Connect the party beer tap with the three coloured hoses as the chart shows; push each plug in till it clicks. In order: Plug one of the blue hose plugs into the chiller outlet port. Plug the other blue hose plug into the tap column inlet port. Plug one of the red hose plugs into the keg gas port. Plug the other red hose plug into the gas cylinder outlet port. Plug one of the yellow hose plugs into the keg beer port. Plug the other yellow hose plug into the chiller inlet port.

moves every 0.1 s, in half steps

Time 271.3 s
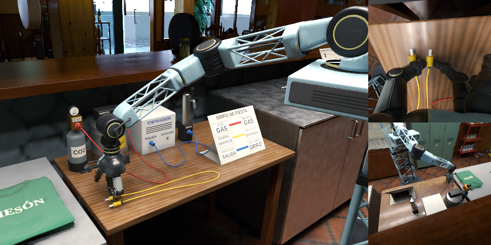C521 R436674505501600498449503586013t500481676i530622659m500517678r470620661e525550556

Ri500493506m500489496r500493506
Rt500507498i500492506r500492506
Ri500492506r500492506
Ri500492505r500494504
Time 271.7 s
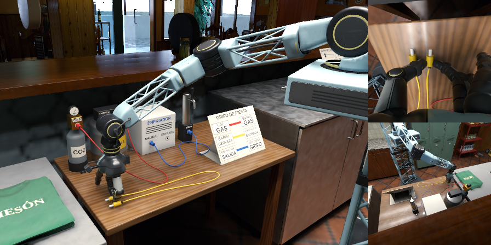C521 R437674505501600497449503586012t500482675i530613666m500517677r470611668e525550556

Ri500492505r500495504
Ri500492505
R501500498i500492505r500496502
R509484489i500492505r500498501
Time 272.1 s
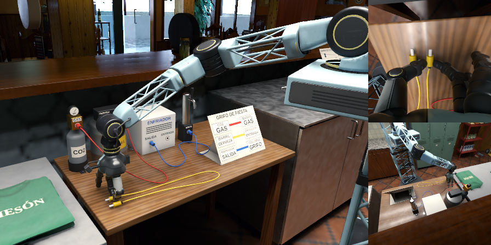C521 R437674505501600497449503586012t500482676i530603672m500517677r470606671e525550556

R517462482500502500500i500491504r500498501
R524434481500512500500i500494503r500496502
R526416490498522499500i500495502e517448539
R523410515498532499500e529448551
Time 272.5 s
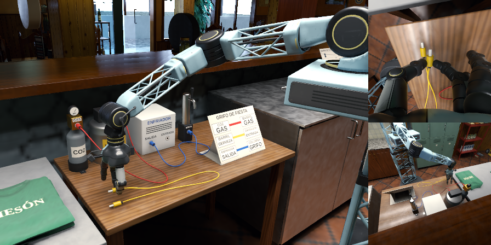C521 R442660502501600497459503591012t500482676i530595676m500517677r470602673e527542562

R517412544498538499500r500496502e536452554
R510420568497540498500
R506428579497538498500
R503432584498538499500r500497501
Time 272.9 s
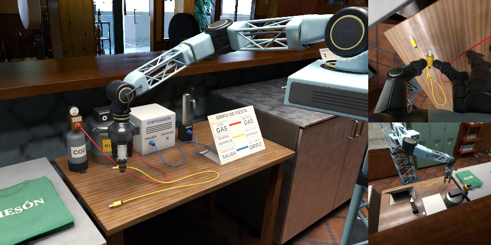C521 R444644515499600496486504599012t500482676i530594676m500517677r470599675e535532573

R504432583498540499500
R505432581498540499500
R504432583497540501500r500498501
R504432583497540501500e546468537
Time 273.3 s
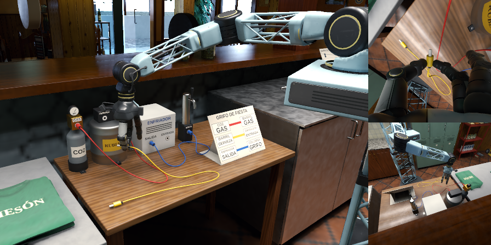C521 R445630533497600495515506599012t500482676i530594676m500517677r470596676e545523582

R504432583498538499500
R505434581498538499500
R504436580498538499500
R503430582498540499500
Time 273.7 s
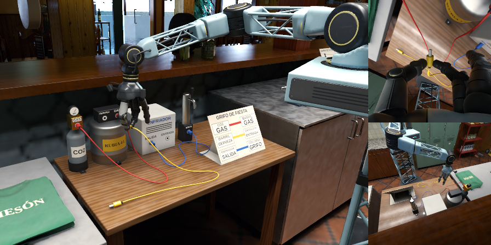C521 R446616549496600494542507591012t500482676i530594676m500517677r470595676e554516588

R504430583498540499500
R504434583497540501500
R500438582499538502500e532474516
R490452588500538500500
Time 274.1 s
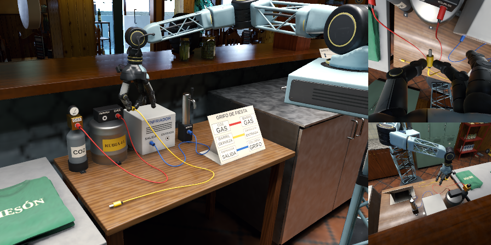C521 R446603567494600494566508575012t500482676i530594676m500517677r470595676e561508592

R474470591498538499500
R456492592498534499500
R446518589500526500500
R440532583502514501500
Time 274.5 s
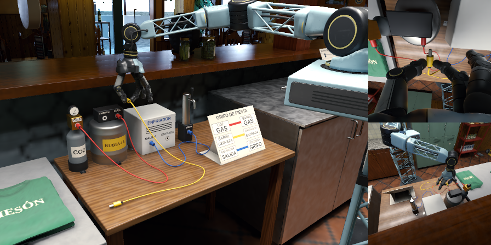C521 R437602586493600494581509558012t500482676i530594676m500517677r470595676e557510590

R441534577
R451528564
R462524548
R479526525
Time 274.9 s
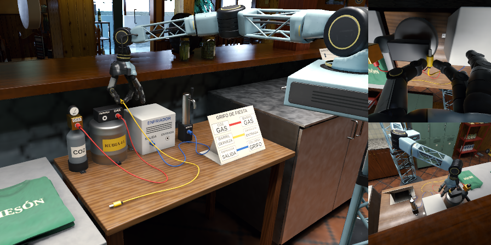C521 R428608598493600494581509558012t500482676i530594676m500517677r470595676e546517583

R493532508503500502500
R500524500511502513500
R503512499519504524500
R504510497520506530500
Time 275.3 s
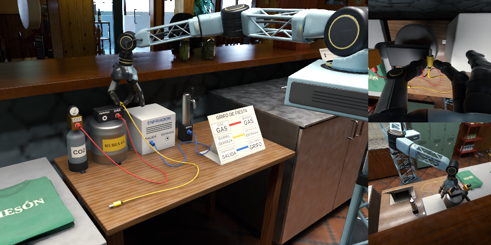C521 R428611599483598503581512557012t500483675i530594676m500518677r470595676e551517586

R502512497519506531500e564486542
R502512497520506530500
R503514495520506530500
R501514494522506531500
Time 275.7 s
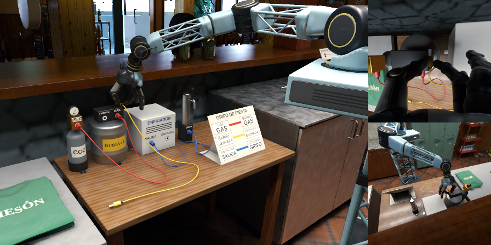C521 R428611599463591519581521555012t500483675i530594676m500518678r470595676e562512593

R500516491519506531500
R500516491520506530500
R500516491518506529500
R498514492513502518500
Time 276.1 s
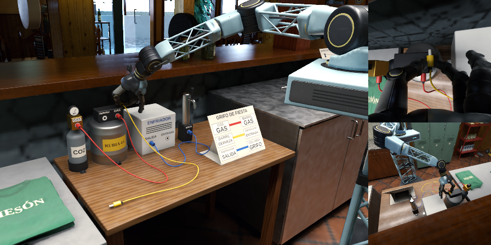C521 R429612599447578533578530555012t500483675i530594676m500519678r470595676e569512597

hold
hold
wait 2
Rt500511495i500505498m500475490r500504498
Rt500522489i500506497m500460479r500506497
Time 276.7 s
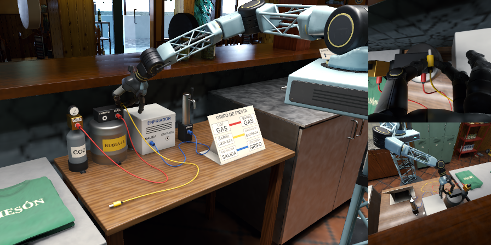C521 R429612599446577534577530556012t500484675i530595676m500519678r470596676e570513597

Rt500528484i500503499m500451470r500503498
Ri500499500r500499500
Rt500527485i500497502r500497501
Ri500497501r500497501
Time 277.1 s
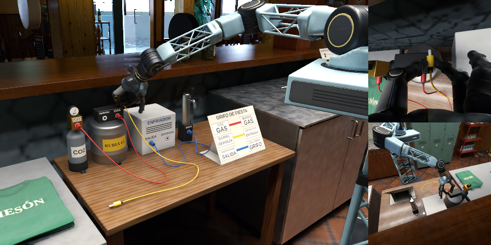C521 R428612599446577534577530556010t500485674i530597675m500519677r470597675e570513597

Rt500526486r500498501
hold
hold
R504486489503500495500
R512466479506502490500i500499501r500499501
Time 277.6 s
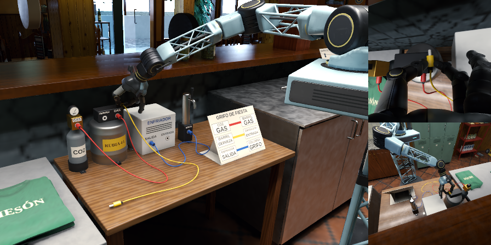C521 R429612598447577534578529556010t500485674i530595676m500518677r470595676e570512597

R523464455513504480500e463448480
R530482425518506471500e440450464
R520500406521506466500e411460446
R503508401524506465500e389478429
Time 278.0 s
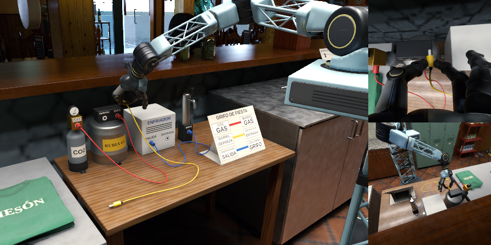C521 R434607586461581544583509555010t500485674i530595676m500518677r470595677e559502591

R489510400524506465500
R482512401521508466500
R476520404521508466500e384532404
R472532411523506467500e390550398
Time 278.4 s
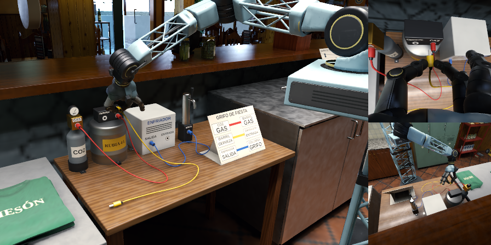C521 R431610567482580558584482551010t500485674i530594677m500518677r470595677e536503574

R467552448523506467500e400564396
R462564490522506469500
R465560522515506476500
R468538533509502489500
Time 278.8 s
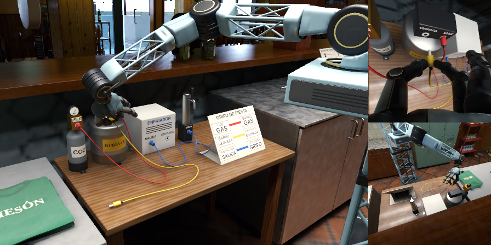C521 R424621562502573568580458543010t500485674i530594677m500518677r470595677e518516554

R481512526
R493502512
hold
hold
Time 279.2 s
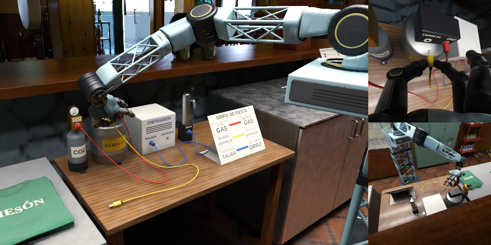C521 R422623566503572569579456543010t500485674i530594677m500518677r470595677e517519552

hold
hold
hold
Rm500452469
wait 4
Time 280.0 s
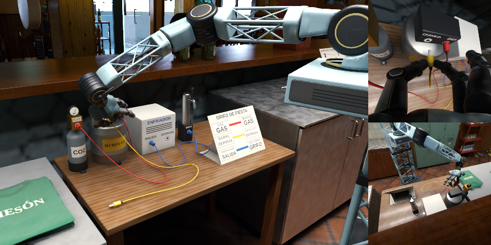C521 R422623566502572569579456543010t500485674i530594677m500518677r470595677e517519552

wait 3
R494500506
R488500514498498499500
R484500516
R487500516
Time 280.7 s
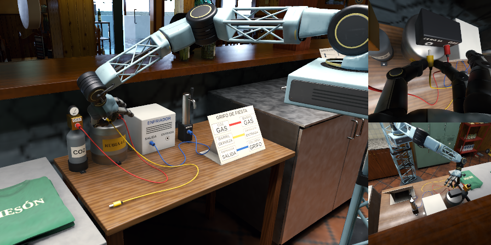C521 R420623568502573569579456544010t500485674i530594677m500518677r470595677e516519552

R491500511
R493498508
hold
R499500502
